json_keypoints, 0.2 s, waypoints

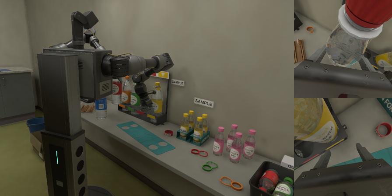R 468 -316 124, 33 -29 -90, -66 -75 0, 81. L 530 22 319, 73 -6 -68, -8 -100 0, 93. Base. Camera -901 -776 629, 91 33 -27, 35 -94 4
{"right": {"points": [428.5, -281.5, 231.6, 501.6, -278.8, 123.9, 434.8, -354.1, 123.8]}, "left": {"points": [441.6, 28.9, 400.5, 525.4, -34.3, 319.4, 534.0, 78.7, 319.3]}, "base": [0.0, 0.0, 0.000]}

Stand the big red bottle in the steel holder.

{"right": {"points": [427.1, -281.0, 232.4, 500.3, -278.3, 124.9, 433.5, -353.6, 124.6]}, "left": {"points": [439.5, 29.0, 403.0, 524.5, -27.2, 322.7, 532.1, 71.5, 322.6]}, "base": [0.0, 0.0, -0.030]}
